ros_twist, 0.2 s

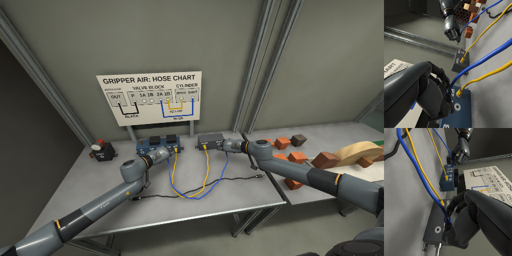R 597 -284 92, 70 -2 -71, 22 96 18, 3, tips 16 32 107, 25 57 110, 6 45 64, -14 43 56. L 606 36 90, 69 -23 -69, -16 87 -46, 3, tips 17 -31 107, 25 -57 110, 6 -45 64, -14 -43 56. Base. Camera 134 -15 651, 76 -13 -64, -17 -99 0

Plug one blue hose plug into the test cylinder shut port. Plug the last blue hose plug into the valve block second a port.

right_twist: {linear: {x: 0.028, y: 0.007, z: -0.110}, angular: {x: 0.03, y: -0.05, z: 0.09}}
right_gripper: {position: 0.000}
right_thumb: {thumb_x: 0.000, thumb_y: 0.000, thumb_z: 0.000}
right_index: {index_x: 0.000, index_y: 0.000, index_z: 0.000}
right_middle: {middle_x: 0.000, middle_y: 0.000, middle_z: 0.000}
right_ring: {ring_x: 0.000, ring_y: 0.000, ring_z: 0.000}
left_twist: {linear: {x: 0.030, y: -0.012, z: -0.100}, angular: {x: 0.00, y: 0.00, z: -0.13}}
left_gripper: {position: 0.000}
left_thumb: {thumb_x: 0.000, thumb_y: 0.000, thumb_z: 0.000}
left_index: {index_x: 0.000, index_y: 0.000, index_z: 0.000}
left_middle: {middle_x: 0.000, middle_y: 0.000, middle_z: 0.000}
left_ring: {ring_x: 0.000, ring_y: 0.000, ring_z: 0.000}
cmd_vel: {linear: {x: 0.000, y: 0.000}, angular: {z: 0.00}}
